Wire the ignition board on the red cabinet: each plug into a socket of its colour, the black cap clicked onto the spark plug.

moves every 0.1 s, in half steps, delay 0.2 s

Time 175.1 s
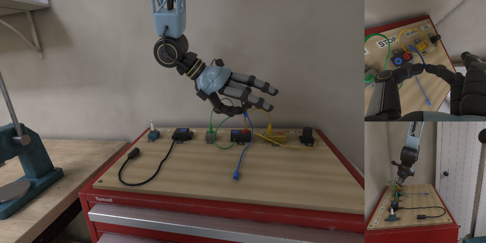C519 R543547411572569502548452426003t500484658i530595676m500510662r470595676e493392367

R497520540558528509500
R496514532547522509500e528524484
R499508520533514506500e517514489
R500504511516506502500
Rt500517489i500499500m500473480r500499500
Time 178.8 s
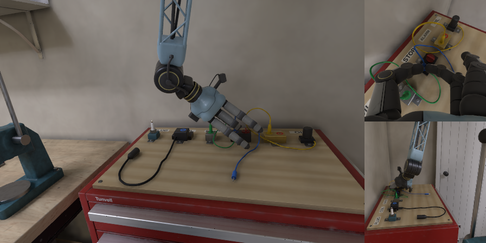C519 R539562421570568522527504404002t500484659i530595676m500510662r470595676e506409364

hold
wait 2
R500504500t500518487i500505497m500472478r500506497
R500502500t500507494i500517491m500489490r500517491
R500500500499500498500t500497499i500523487m500505497r500524485
R503502501500500494500t500495499i500522485m500509498r500520486
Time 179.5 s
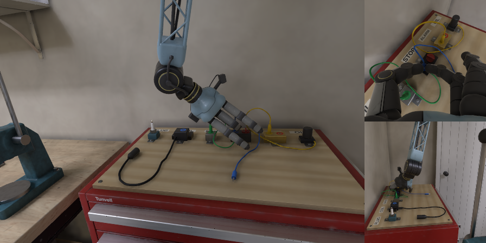C519 R539563421570568522527504404002t500484659i530595676m500510662r470596676e506409364

R508502503500500489500t500494499i500514490m500510499r500515489
R511502506498500486500t500496500i500505496m500507501r500509493
R513502505498500486500t500499500i500505496m500502501
Ri500503497r500501499
Ri500502498
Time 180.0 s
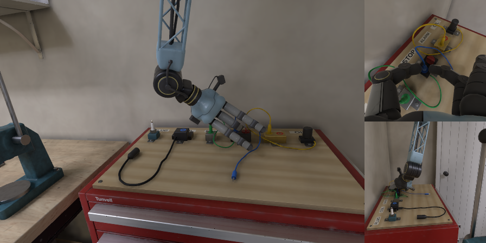C519 R541563422574563521527501404016t500479658i530621660m500519660r470624658e504412367

Ri500502498
Rt500502500m500498500
Rt500505500m500495500
Rm500495500
Rt500504500m500495500
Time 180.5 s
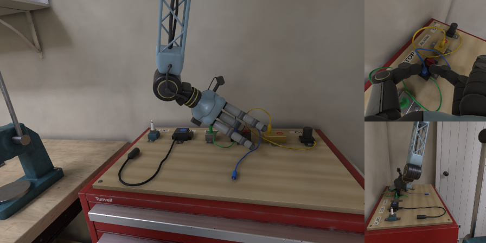C519 R542563422577561521527500404016t500480658i530622659m500518660r470625657e503414369

Rt500498500m500494500
Rt500503498i500502498m500493496r500499501
Rt500511493i500499501m500481488r500494505
Rt500520488i500495504m500472479r500493506
R498502501t500521487i500492506m500470477r500492506
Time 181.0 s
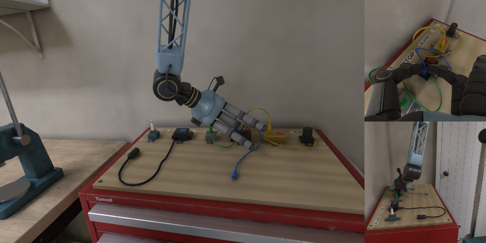C519 R542563422577561521527500404008t500482658i530622659m500512661r470625657e503414369

R498506501i500491507m500470478r500492506
R499514498i500492506r500492506
R499520498i500492505r500492505
R497526499500500500500i500495503r500492505
R497528499i500496503r500492505
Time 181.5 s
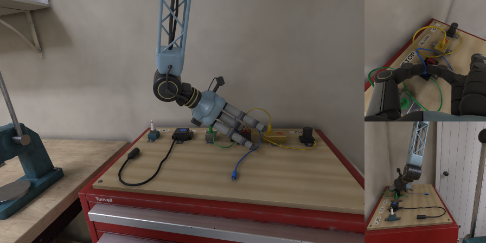C519 R542564423577560521527500404004t500485656i530611668m500512659r470612667e503415369

R497534497i500494503m500470479r500492505
Rt500518490i500496502r500492505
Ri500501499m500470480r500493503
hold
hold
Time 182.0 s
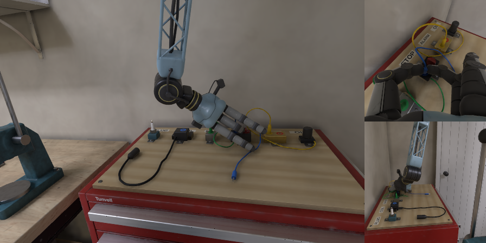C519 R542565423577560521527500404003t500486655i530601675m500512658r470601674e504417369

Rr500498501
R495522498
R495516498
R495508498
R497500497
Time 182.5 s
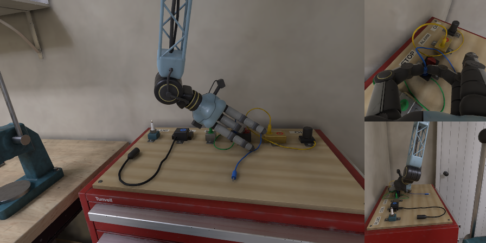C519 R542565423577561521527500404003t500486655i530603673m500512658r470595676e503416369

R497498497
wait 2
R497500499
Rt500517490i500504498m500472481r500502499
Rt500509495i500513491m500484490r500514493
Rt500499500i500519486m500499498r500517491
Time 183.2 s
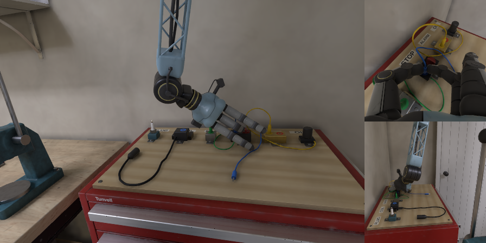C519 R542565423577561521527500404004t500485656i530603673m500512659r470595676e503415369

Rt500496501i500514490m500505500r500520487
Rt500496501i500508493m500505500r500515489
Rt500497501i500506495m500504500r500513490
R493490499t500496501m500503501r500508493
R481474495m500503500e498478494
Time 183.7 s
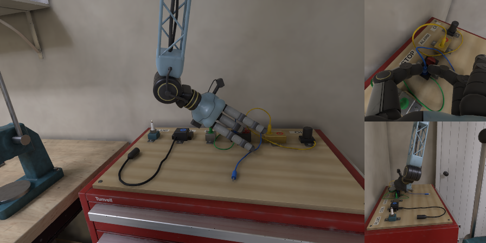C519 R542565422577560521527500404011t500482657i530620661m500516660r470616664e503415369

R471456486t500497500i500501499r500501499
R466442475497500499500r500505496
R470438463482496503500r500505496
R477446453460488508500
R484458450444482512500
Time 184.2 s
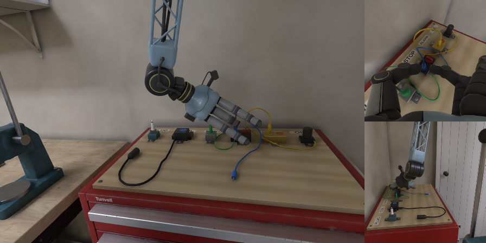C519 R536556420577560521527499404019t500478658i530624657m500520660r470622659e502407368

R490474454443480514500
R494486464446482516500e457450507
R497492467448482517500
R494492470454480519500
R497492471460480523500
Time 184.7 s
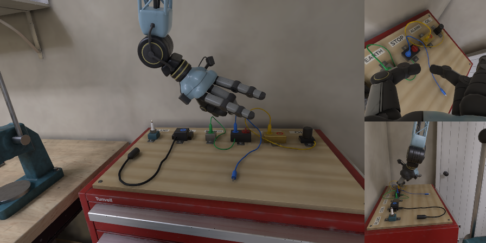C519 R532547407568573503543464417019t500478658i530625657m500520660r470624658e492388366

R498494468461480527500
R501496470461480527500
R499496470466480527500
R497498467467480531500
R498498464468480532500
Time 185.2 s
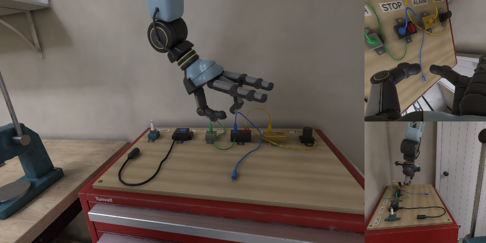C519 R531546399554583485565448445019t500478658i530625657m500520660r470623658e490382363

R498498464468480532500
R497504456464486534500
R496510443457492537500
R496516437454496540500
R496536437459510543500
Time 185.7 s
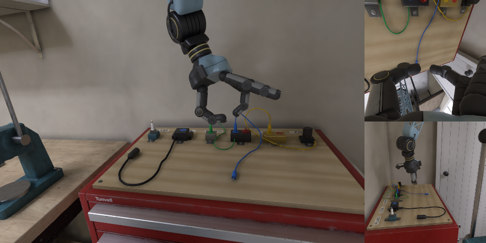C519 R529546387530588463588459475019t500478658i530625657m500520660r470623658e503388353

R495556439465522540500
R497562450474526532500
R499550466481522523500
R499526481490512513500
hold
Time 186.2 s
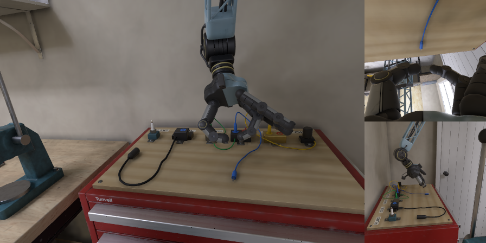C519 R527556372497578438595482474019t500478658i530625657m500520660r470623658e515408350

R500500500
hold
hold
hold
hold
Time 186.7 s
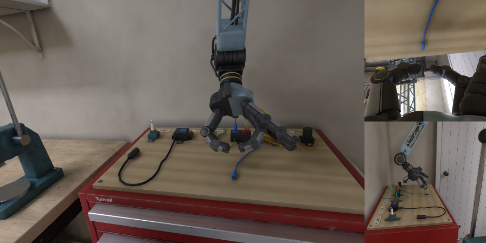C519 R527559370489575435594486469019t500478658i530625657m500520660r470623658e518414349

R501520502494502500500
R503542503487506501500
R503556503486506502500
R503552503487504501500
R502542499492502501500
R500532500
